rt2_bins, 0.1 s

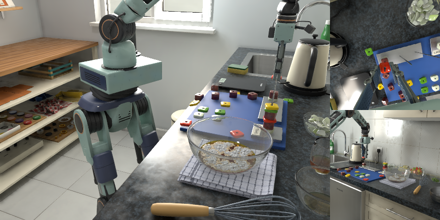R 501 376 134, 0 0 -100, 42 -91 0, 34. Base. Camera 966 -628 442, -67 62 -41, 68 73 0

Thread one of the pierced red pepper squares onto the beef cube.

0 128 128 117 128 128 128 197 128 128 128
